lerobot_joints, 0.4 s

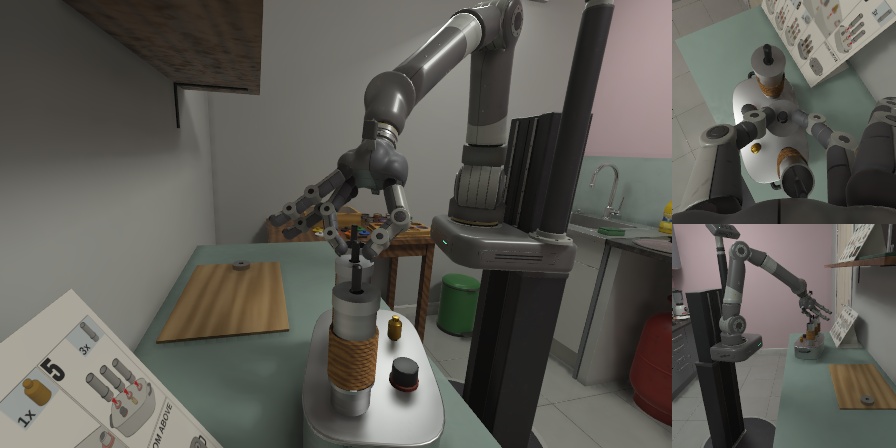R joints -64 8 -23 120 39 32 13, 423 452 281, 19 57 -80, 96 -29 2, 21, tips 0 -24 176, 30 121 160, 0 21 178, -30 124 158. Torso joints 742. Base. Camera 446 896 419, 2 -97 -24, -100 -3 4
{"j1.pos": -64.5, "j2.pos": 8.0, "j3.pos": -22.5, "j4.pos": 119.5, "j5.pos": 39.4, "j6.pos": 31.5, "j7.pos": 13.2, "grip.pos": 14, "thumb_x.pos": 0.0, "thumb_y.pos": -23.9, "thumb_z.pos": 175.8, "index_x.pos": 30.3, "index_y.pos": 120.8, "index_z.pos": 160.5, "middle_x.pos": 0.0, "middle_y.pos": 20.7, "middle_z.pos": 177.8, "ring_x.pos": -30.3, "ring_y.pos": 124.1, "ring_z.pos": 157.6, "t1.pos": 742.0, "forward.pos": 0.0, "left.pos": 0.0, "turn_left.pos": 0.0}

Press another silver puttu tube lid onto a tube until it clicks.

{"j1.pos": -64.4, "j2.pos": 8.1, "j3.pos": -22.4, "j4.pos": 119.5, "j5.pos": 39.7, "j6.pos": 31.4, "j7.pos": 13.0, "grip.pos": 7, "thumb_x.pos": 0.0, "thumb_y.pos": -22.5, "thumb_z.pos": 176.1, "index_x.pos": 30.3, "index_y.pos": 125.5, "index_z.pos": 156.7, "middle_x.pos": 0.0, "middle_y.pos": 21.1, "middle_z.pos": 178.9, "ring_x.pos": -30.3, "ring_y.pos": 124.9, "ring_z.pos": 156.7, "t1.pos": 742.0, "forward.pos": 0.0, "left.pos": 0.0, "turn_left.pos": 0.0}
